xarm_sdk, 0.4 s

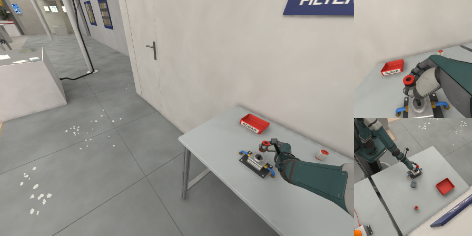R 600 66 135, 57 58 -58, 72 -70 0, 26, tips 15 26 124, 21 66 125, 4 67 125. Base. Camera 15 215 626, 69 39 -61, 49 -87 0
arm.set_servo_cartesian([599.6, 65.6, 134.9, 180.0, -54.7, 45.8])
arm.set_gripper_position(227)
arm.move_thumb(15.3, 25.9, 124.4)
arm.move_index(21.5, 66.0, 125.4)
arm.move_middle(4.1, 67.2, 124.7)
base.move(0.0, 0.0, 0.0)

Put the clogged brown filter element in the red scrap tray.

arm.set_servo_cartesian([693.8, 76.5, 145.3, 179.5, -54.2, 47.0])
arm.set_gripper_position(90)
arm.move_thumb(16.3, 36.0, 121.4)
arm.move_index(20.9, 58.9, 123.4)
arm.move_middle(4.1, 64.9, 123.9)
